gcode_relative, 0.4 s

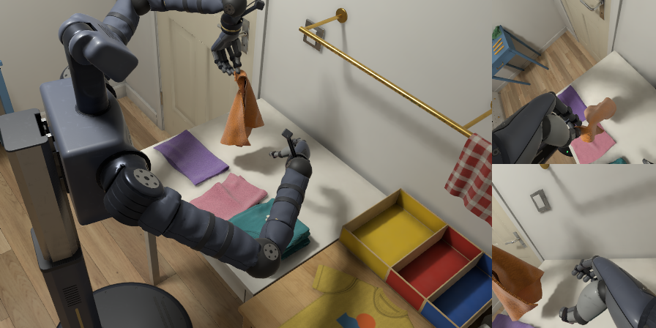R 602 18 1003, -18 80 -57, 97 23 0, 65, tips 15 7 124, 21 86 126, 4 86 125, -13 87 121, -28 89 109. L 531 228 1187, 12 -48 -87, 20 -84 50, 0, tips 11 -36 125, 21 -49 125, 4 -50 126, -13 -46 122, -28 -49 109. Base. Camera -91 -1002 2095, 35 63 -69, 90 -44 6

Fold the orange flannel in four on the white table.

T1 G91 G1 X-8.8 Y24.2 Z-5.6 A3.5 B1.7 C7.6 S55.2
T1 M100 (thumb) 0.0 6.0 0.3
T1 M100 (index) 0.0 -3.5 -0.1
T1 M100 (middle) 0.0 -5.3 0.0
T1 M100 (ring) 0.0 -5.4 0.0
T1 M100 (little) 0.0 -4.2 0.1
